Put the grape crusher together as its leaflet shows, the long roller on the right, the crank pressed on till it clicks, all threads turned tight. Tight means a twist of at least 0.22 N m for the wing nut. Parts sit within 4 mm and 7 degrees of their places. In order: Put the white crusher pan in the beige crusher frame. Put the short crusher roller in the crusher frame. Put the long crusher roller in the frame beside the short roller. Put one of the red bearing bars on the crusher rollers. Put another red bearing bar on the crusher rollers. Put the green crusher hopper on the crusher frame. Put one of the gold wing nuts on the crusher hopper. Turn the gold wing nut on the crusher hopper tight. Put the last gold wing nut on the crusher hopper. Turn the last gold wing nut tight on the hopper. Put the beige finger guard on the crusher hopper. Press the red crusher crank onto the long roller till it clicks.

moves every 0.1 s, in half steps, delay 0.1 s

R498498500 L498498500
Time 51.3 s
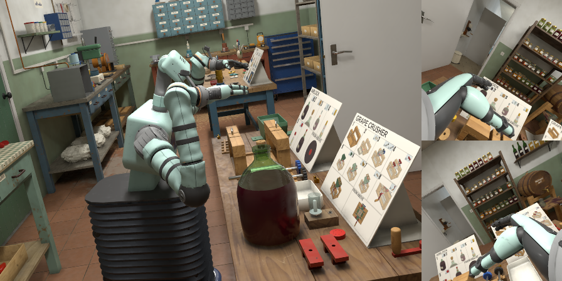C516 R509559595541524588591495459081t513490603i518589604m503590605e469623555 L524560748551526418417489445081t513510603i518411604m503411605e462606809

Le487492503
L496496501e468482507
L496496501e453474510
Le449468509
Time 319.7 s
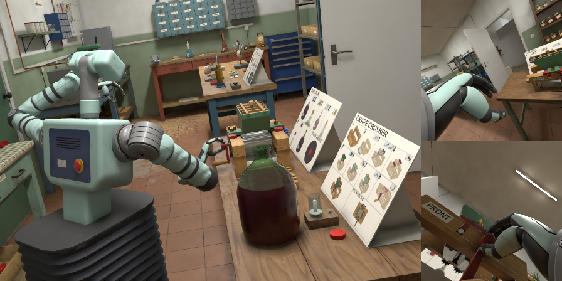C516 R494634699596503527504400495018t515525605i519556605m504556605e476639619 L387571730551586501438538431036t513485604i520437605m505436606e285573703

R503498497
R497498497
R493498496
R489498495
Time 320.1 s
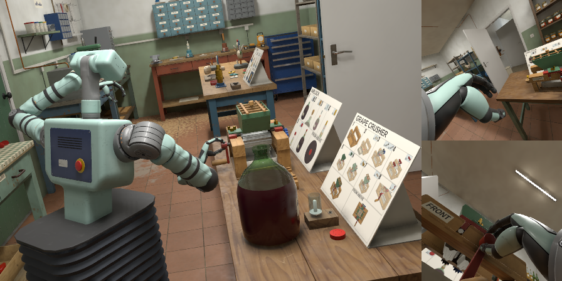C516 R494634699596503526504400495018t515526604i519556605m504557605e476639620 L388571730551586501438537431036t513485604i520437605m505436606e285573703

R487496495
R491496496
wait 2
R497496497
R501498496t501524490i499488496m501488495
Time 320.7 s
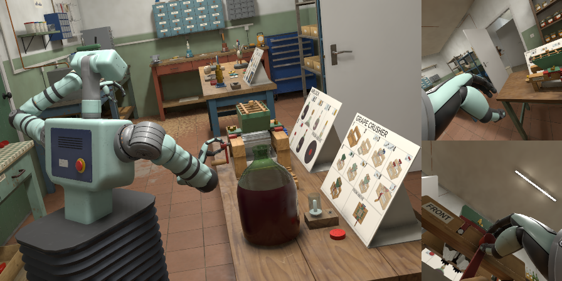C516 R494634699597503526504400495018t515526604i520557605m503557605e475640620 L388571730551586501438537431036t513485604i520437605m505436606e285574703

R501498496t500508498i500496499m501496499
Rt500499500i500501500m500501500
Rt500499500i499501500m499501500
Rt500498500i499502500m499502500
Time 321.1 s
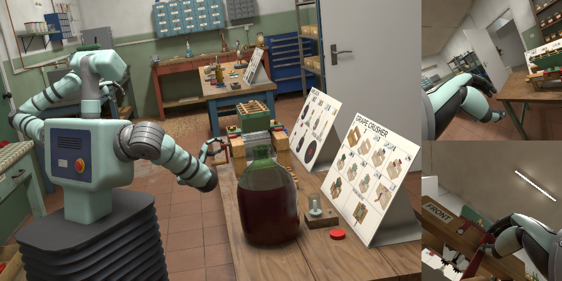C516 R494634699596502526504400495021t515525605i520558605m504558605e475640620 L388571730551586501438538431036t513485604i520437605m505436606e284574703

R500496498t500498500i500502500m500502500
Rt499493500i500505500m500506500
Rt499489500i500509500m501509500
Rt498491500i500506500m501506500
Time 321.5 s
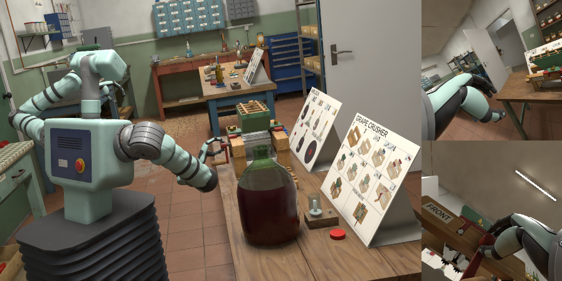C516 R494634699596503526504400495030t515520605i520562606m503563605e475640620 L388571730551586501438538431036t513485604i520437605m505436606e285573703

Ri500502500m502502500
Rm501499500
hold
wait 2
R485496493
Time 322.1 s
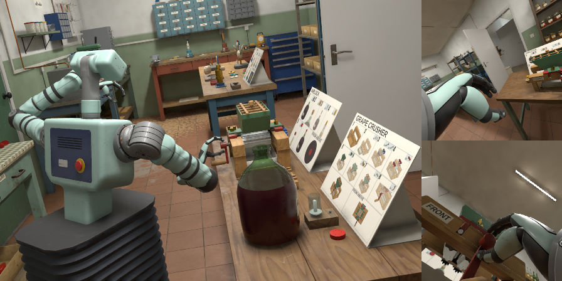C516 R494634699596503526504400495041t513513605i519566606m505566605e475640620 L388571730551586501438538431036t513485604i520437605m505436606e285574703

R468496489e491504502
R449494482
R433488479
R431470480e474518498
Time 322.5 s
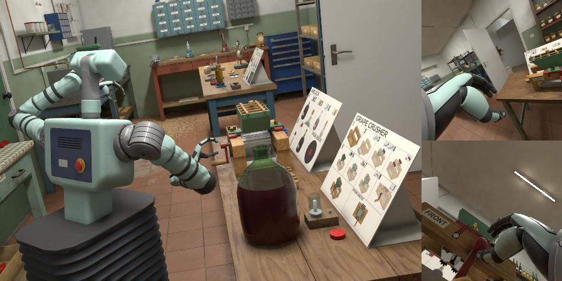C516 R485633697596503526504400495041t513513605i519566606m505566605e474641619 L388571730551586501438538431036t513485604i520437605m505436606e285573703

R438448484
R453428490
R466422495
R478436497
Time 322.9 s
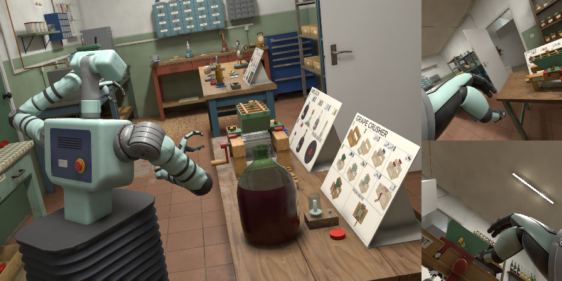C516 R472621694596503526505400495041t513513605i519566606m505566605e470642621 L388571730551586501438538431036t513485604i520437605m505436606e285574703

R486456497
R495476497
hold
R501496496
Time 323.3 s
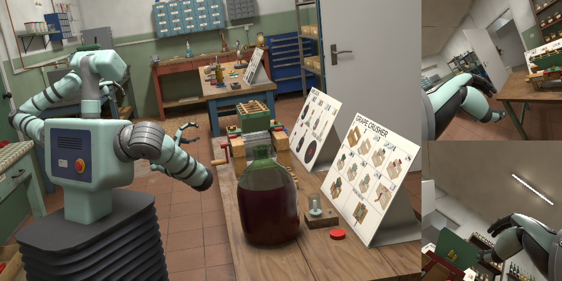C516 R469614694596503526505400495041t513513605i519566606m505566605e471640624 L388571730551586501438538431036t513485604i520437605m505436606e285573703

hold
hold
hold
hold
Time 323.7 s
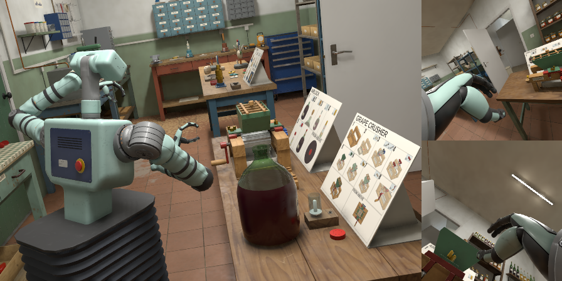C516 R469614694596503526504400495041t513513605i519566606m505566605e471640624 L388571730551586501438538431036t513485604i520437605m505436606e285573703

hold
hold
hold
hold
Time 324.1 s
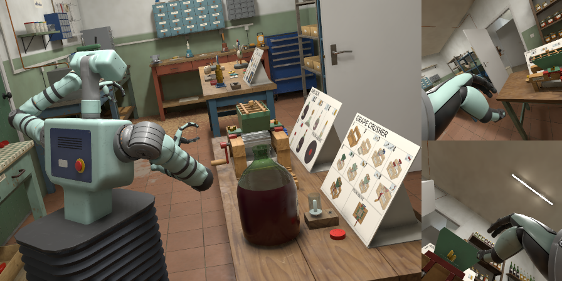C516 R469614694596503526504400495041t513513605i519566606m505566605e471640624 L388571730551586501438538431036t513485604i520437605m505436606e285574703

done
